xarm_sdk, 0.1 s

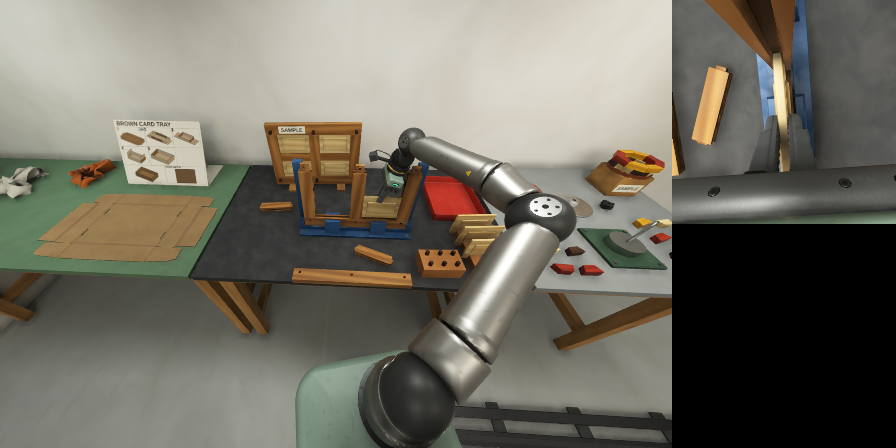R 599 -118 178, 5 27 -96, 98 -21 0, 8. Base. Head -9 47. Camera 11 137 705, 67 -11 -73, -16 -99 0
arm.set_servo_cartesian([598.6, -117.7, 178.2, -179.7, -15.9, 77.8])
arm.set_gripper_position(59)
base.move(0.0, 0.0, 0.0)
head.move(-9.1, 46.9)

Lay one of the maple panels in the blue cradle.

arm.set_servo_cartesian([598.6, -117.7, 164.2, -179.7, -15.9, 77.8])
arm.set_gripper_position(0)
base.move(0.0, -0.1, 0.0)
